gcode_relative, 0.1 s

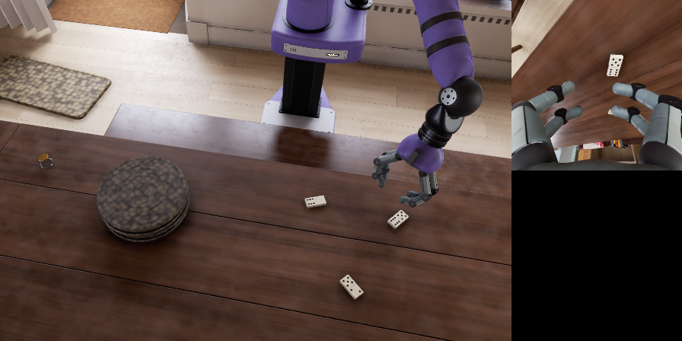R 681 264 83, 29 -24 -93, 59 81 -3, 51, tips 18 -38 141, 18 29 131, -18 29 131, -18 -29 131. Camera 1248 53 855, -59 -11 -80, -19 98 0

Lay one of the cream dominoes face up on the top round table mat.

G91 G1 X7.4 Y2.4 Z-12.8 A-0.5 B-0.5 C-1.3 S40.2
M100 (thumb) 0.0 3.1 -0.2
